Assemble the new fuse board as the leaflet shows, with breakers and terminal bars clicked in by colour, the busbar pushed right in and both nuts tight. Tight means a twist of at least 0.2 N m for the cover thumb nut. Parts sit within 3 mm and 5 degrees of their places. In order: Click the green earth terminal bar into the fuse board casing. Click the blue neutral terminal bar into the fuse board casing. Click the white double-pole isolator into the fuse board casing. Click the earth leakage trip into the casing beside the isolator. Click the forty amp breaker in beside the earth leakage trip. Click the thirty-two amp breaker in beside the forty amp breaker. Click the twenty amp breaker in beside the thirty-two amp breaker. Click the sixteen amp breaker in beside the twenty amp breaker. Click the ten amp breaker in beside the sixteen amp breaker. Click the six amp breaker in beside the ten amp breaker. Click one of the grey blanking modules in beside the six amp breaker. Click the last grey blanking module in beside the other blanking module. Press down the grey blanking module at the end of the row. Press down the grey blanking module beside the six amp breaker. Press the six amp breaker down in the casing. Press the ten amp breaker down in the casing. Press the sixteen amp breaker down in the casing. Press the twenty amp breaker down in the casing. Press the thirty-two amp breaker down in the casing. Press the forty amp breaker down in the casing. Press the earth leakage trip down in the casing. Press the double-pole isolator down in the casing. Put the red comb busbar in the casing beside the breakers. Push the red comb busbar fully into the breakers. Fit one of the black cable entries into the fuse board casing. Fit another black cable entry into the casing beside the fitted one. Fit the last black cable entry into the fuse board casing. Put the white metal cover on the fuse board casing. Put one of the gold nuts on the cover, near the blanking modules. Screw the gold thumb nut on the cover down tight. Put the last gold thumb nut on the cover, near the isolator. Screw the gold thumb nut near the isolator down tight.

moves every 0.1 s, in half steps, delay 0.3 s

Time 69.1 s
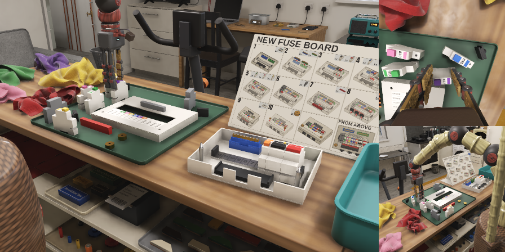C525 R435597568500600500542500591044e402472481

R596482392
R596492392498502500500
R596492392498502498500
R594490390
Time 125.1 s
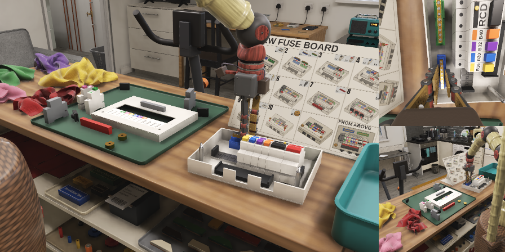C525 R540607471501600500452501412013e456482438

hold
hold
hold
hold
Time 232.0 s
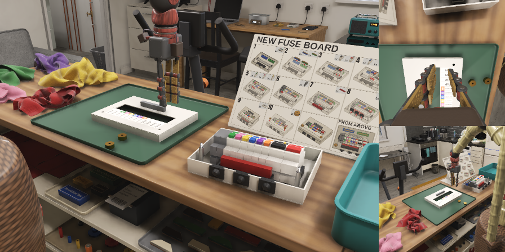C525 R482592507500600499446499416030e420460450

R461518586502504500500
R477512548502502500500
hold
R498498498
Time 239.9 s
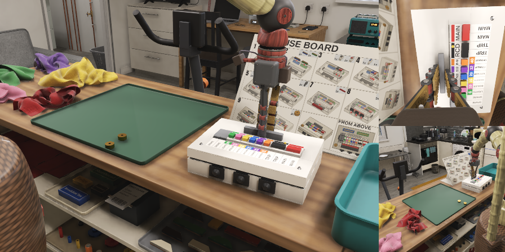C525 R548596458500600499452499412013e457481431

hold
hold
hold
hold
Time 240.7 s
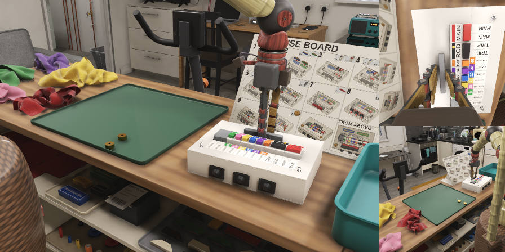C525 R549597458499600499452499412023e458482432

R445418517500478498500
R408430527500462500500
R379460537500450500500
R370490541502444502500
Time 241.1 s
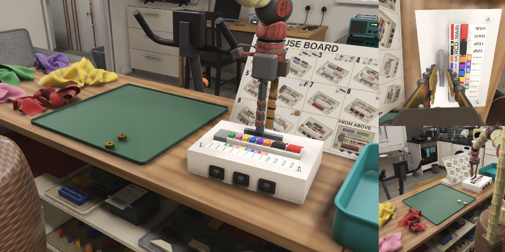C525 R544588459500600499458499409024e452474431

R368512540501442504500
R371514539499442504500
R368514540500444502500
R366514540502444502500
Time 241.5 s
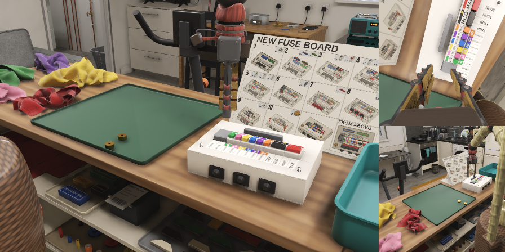C525 R519584467501600500494500400042e435462432

R365514538502444502500
R367514538502442502500
R369514539502442502500
R371516539502444502500
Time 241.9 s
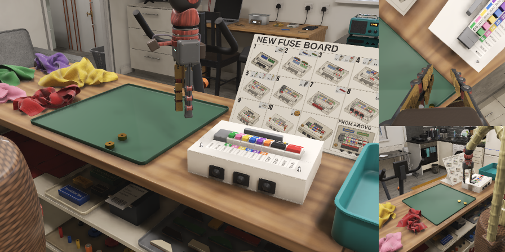C525 R493588475501600499533499406042e420455434

R373524537502444502500
R380536535502448502500
R408552525501460504500
R443556516501476504500
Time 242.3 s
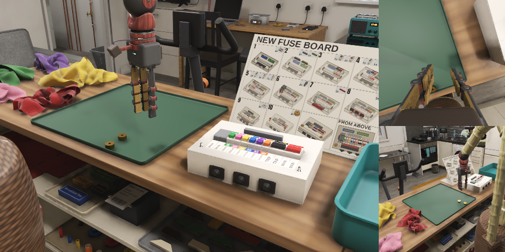C525 R466592483501600500568499426042e407451435

R478540507502488502500
hold
R499498496
hold
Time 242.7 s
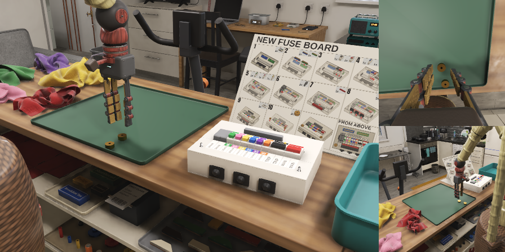C525 R453602487500600499581499442042e406453439

hold
hold
hold
R503500497
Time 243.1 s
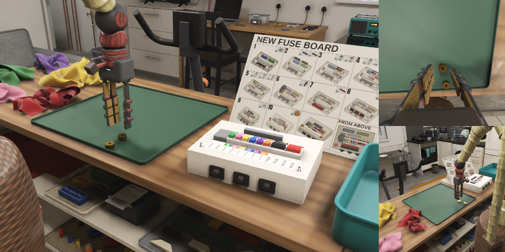C525 R453602487500600500582500442042e405453439

R503500497
hold
R500496498
hold
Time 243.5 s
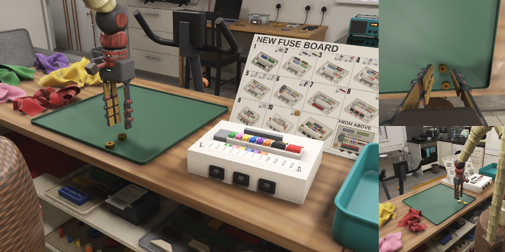C525 R453603487500600500581500442042e406453439

hold
R499520496
R499542496
R499550496
R500536498500500500470
R499518496
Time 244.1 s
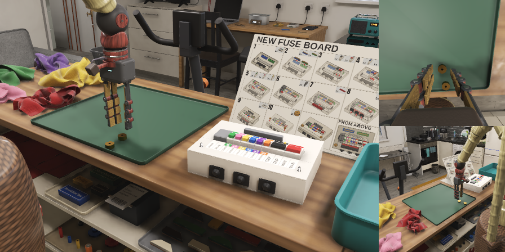C525 R453606487500600500581500442042e408455441

R499504496
hold
hold
hold
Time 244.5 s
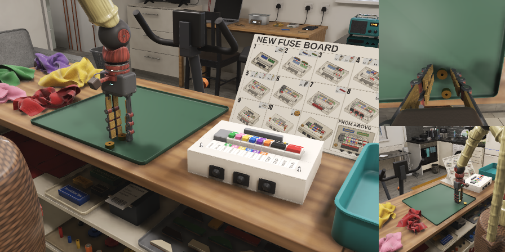C525 R453613487500600499581500442042e411458444

hold
hold
hold
hold
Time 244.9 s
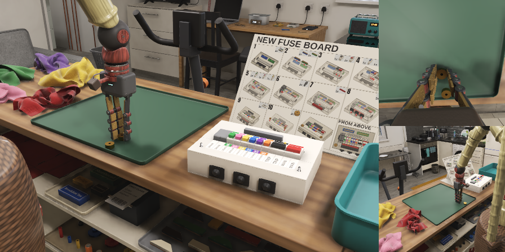C525 R453613487500600500581500442024e411458444

R501492496502498500500
R511470488502486500500
R527446479500470500500
R552436460500442500500
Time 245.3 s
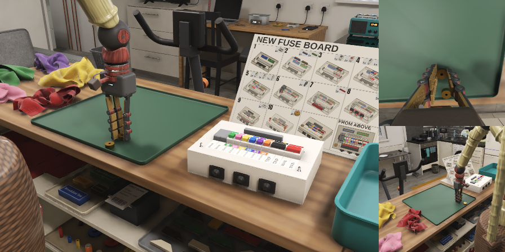C525 R453613487500600500581500442023e411458444

R574446445500418500500
R588462437500404500500
R590472438500400500500
R586478437498400498500
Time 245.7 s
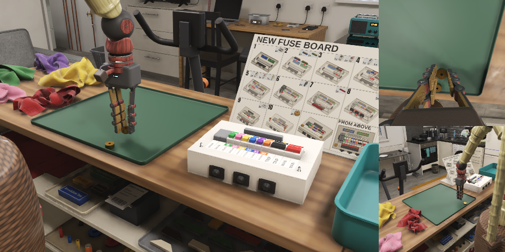C525 R462602480500600501597500476023e410454436

R586478437498400498500
R584480435498400498500
R586480435500400498500
R588480435500400498500
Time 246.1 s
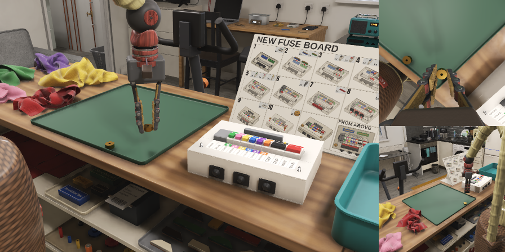C525 R478598469500600501593500536023e416454431

R586480437500400498500
R583480440498404498500
R573482447498412498500
R549498464498440498500
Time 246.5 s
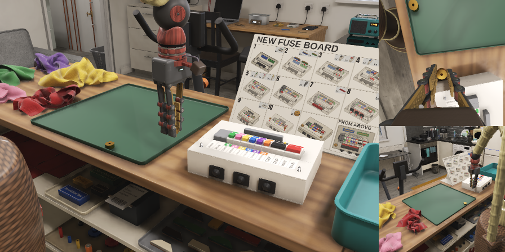C525 R496594457500600501548499588023e424456426

R520512482500470498500
R503514495
hold
hold
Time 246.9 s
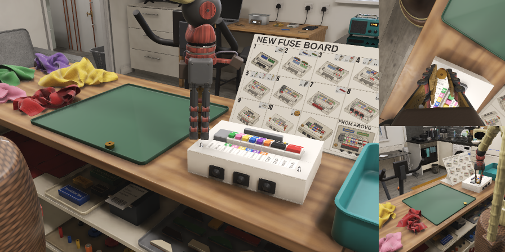C525 R509593448500600501498499600023e431458424

hold
hold
hold
hold
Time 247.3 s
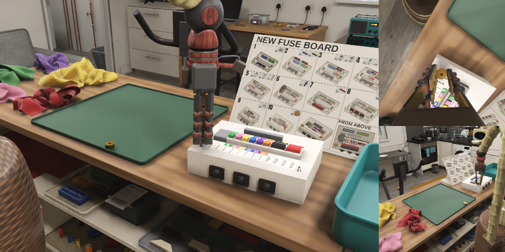C525 R509594447501600501497499600023e431459424

R496496501
hold
R496496501
hold
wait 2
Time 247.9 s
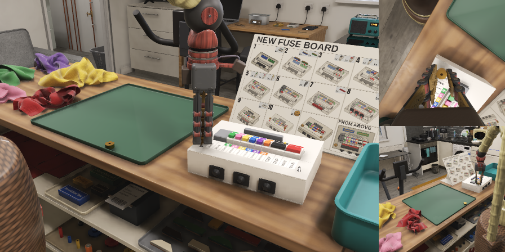C525 R509594447501600501497499600023e431459424

R496498499
hold
R494502499
R496504499
R496508499
R498508500
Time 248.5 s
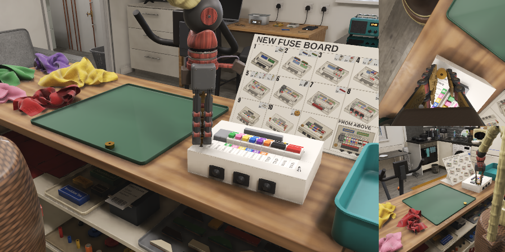C525 R509595447501600501497499600023e431459424

hold
R498500500
hold
hold
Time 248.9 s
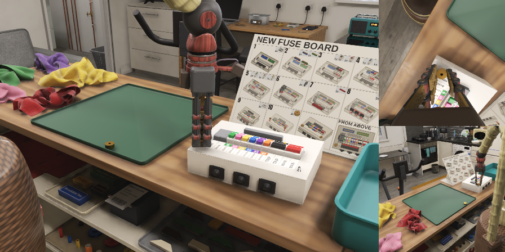C525 R509596447501600501497499600023e431459424

R498500500498548502500
R498500502498598502500
R498500502498626502500
R498500500500628500500
R498500500500628500500
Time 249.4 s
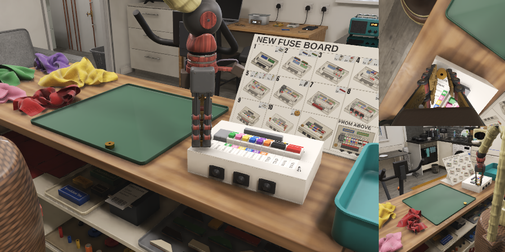C525 R509596448501600500517500598023e432460424

R498500500498628502500
R498500500498628502500
R498500500500628500500
R496500499500628500500
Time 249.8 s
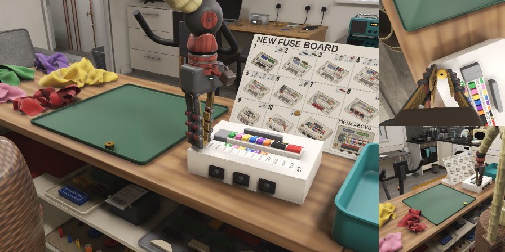C525 R509596448500600500587500549023e432460424

R496500499500628500500
R496500499498628500500
R496500499498628500500
R496500499498628500500
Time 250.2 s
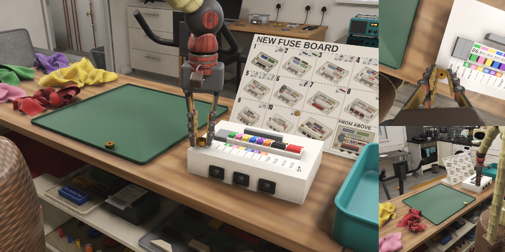C525 R509596448500600500593500463023e432460424

R496500499498628500500
R496500499498628500500
R496500499498628500500
R496500499498628500500
